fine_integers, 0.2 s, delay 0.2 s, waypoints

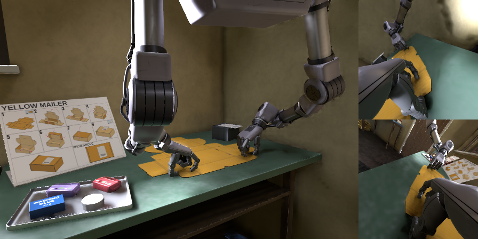R 309 -236 772, -2 11 -99, -23 97 11, 29, tips 14 15 109, 23 75 109, 5 44 74, -11 40 66, -27 37 60. L 234 83 771, 2 -11 -99, -22 97 -11, 27, tips 16 -17 108, 23 -75 109, 5 -44 74, -11 -40 66, -27 -37 60. Base. Camera -532 334 1109, 94 -29 -17, -30 -95 -3
30868,-23552,77181,3567,-31075,-1730,2921,1372,1510,10906,2346,7485,10945,500,4377,7437,-1131,4014,6604,-2701,3746,5966,23367,8305,77082,-3516,31074,-1774,2750,1563,-1676,10837,2346,-7486,10935,500,-4366,7436,-1130,-4011,6634,-2701,-3746,5966,0,0,0

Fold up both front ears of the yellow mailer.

27617,-20605,76925,1782,-31282,-1896,1453,1556,2031,10940,2355,7486,10979,500,4378,7366,-1132,4016,6669,-2702,3745,5975,24181,11581,76911,-1698,31250,-1859,2335,1594,-2046,10871,2329,-7500,10939,500,-4368,7447,-1132,-4011,6644,-2702,-3745,5975,15,2,-1
